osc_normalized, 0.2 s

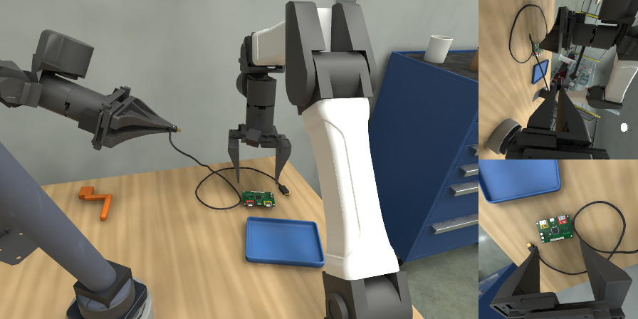R 353 -85 41, -15 -8 -99, -33 94 -3, 75. L 278 80 155, 24 -91 -33, 15 -30 94, 7. Camera -188 -212 421, 81 25 -52, 33 -94 6

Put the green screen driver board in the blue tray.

[-0.001, -0.003, 0.002, 0.000, 0.002, 0.006, -0.99, 0.000, 0.000, 0.000, 0.000, 0.000, 0.000, 1.00]
